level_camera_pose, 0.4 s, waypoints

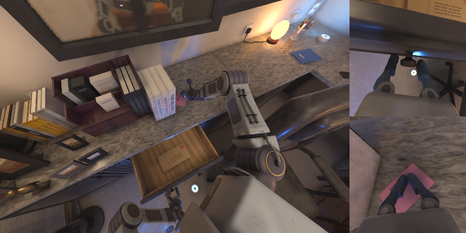R 56 666 516, -51 63 59, 75 0 66, 0. L -14 853 -95, -19 81 56, 95 0 32, 38. Base. Head -51 64. Camera 1504, 0 90 44, 100 0 0
R514667379449563559575500566000 L496713226481581556595500532038 B500500500 E500500

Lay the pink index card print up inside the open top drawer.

R510674381449563559576500565000 L496713227481581556595500533048
